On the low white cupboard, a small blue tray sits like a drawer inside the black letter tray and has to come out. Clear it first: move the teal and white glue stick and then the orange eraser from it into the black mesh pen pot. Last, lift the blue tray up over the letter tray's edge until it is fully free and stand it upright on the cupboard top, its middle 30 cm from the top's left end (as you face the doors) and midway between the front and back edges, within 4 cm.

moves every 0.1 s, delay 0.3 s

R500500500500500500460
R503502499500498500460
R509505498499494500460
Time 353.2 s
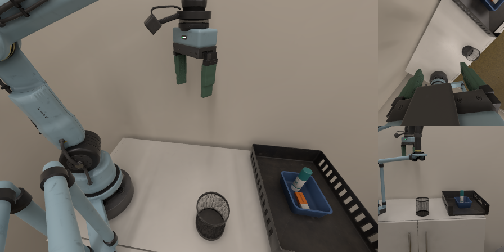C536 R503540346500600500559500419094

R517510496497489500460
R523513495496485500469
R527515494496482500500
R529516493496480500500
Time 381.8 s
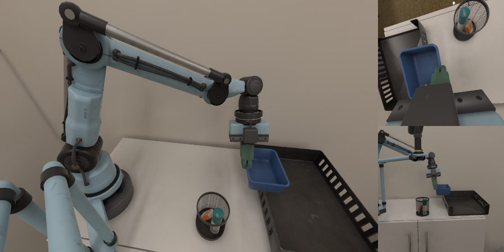C536 R536590323507593465402513515002

R440503509
R441507509
R442512508
R444518508
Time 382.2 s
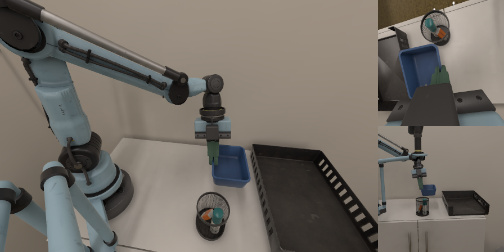C536 R513590327506593465402512515002

R447524508
R453526508
R460525507
R469521505
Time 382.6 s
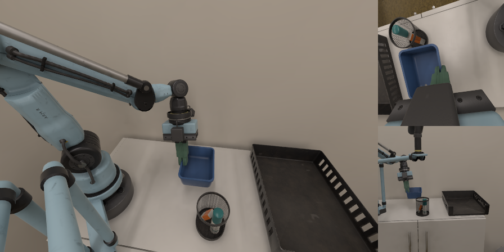C536 R491596330507593464402513515002

R478515503
R487509502
R494505502
R498502502
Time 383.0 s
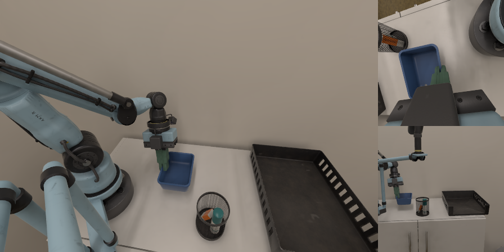C536 R479604332506593464402512515002

R499500501
hold
R500500500
hold
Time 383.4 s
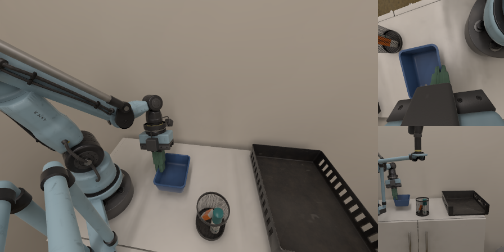C536 R477606332506593465402512515002

R501501500
R500506500
R500512500
R500515500
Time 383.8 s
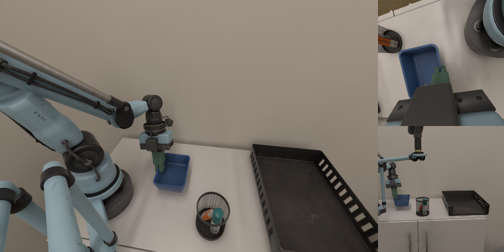C536 R477606332506593465402512515002

R500515500
R500512500
R500508500
R500504500
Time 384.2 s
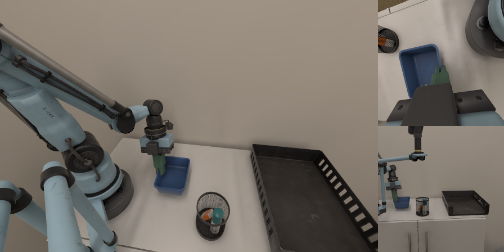C536 R477611332506593464402512515002

hold
hold
hold
R500500500500500500528
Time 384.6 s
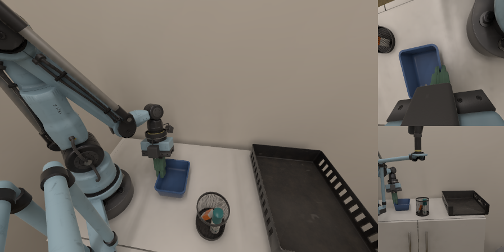C536 R476614332506593465402512515002

hold
hold
hold
hold
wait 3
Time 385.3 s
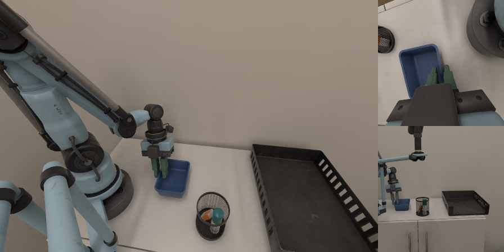C536 R476614332506593465402512515025

R500494500
R499485501
R498474501
R500464502
R505459503
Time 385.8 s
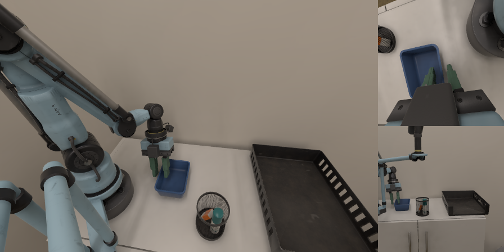C536 R476611333506593465402512515030

R514457504
R519460505
R520466505
R517474505
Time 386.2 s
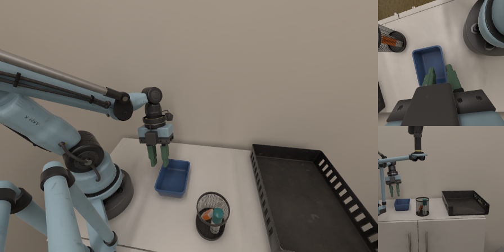C536 R477599333506593465402512515030

R512482503
R508488502
R504493501
R503497501
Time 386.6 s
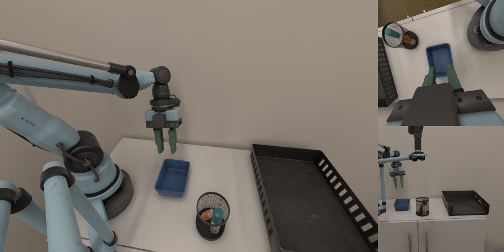C536 R485586335506593465402512515030

hold
hold
hold
hold
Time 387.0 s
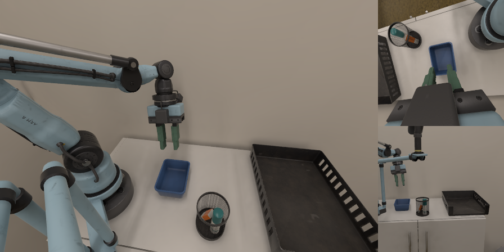C536 R486584336506593465402512515030

hold
hold
hold
hold
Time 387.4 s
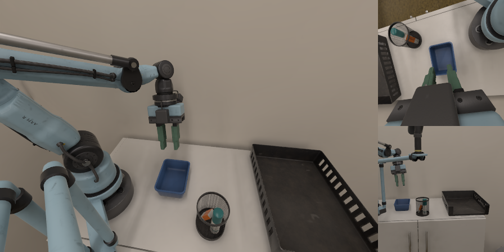C536 R486584336506593465402512515030

hold
hold
hold
hold
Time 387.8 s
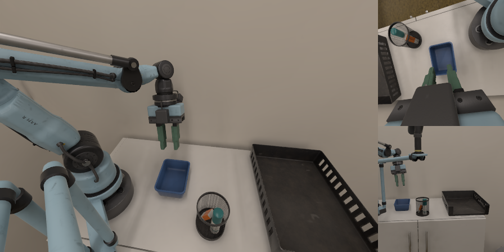C536 R486584336506593465402512515030

done
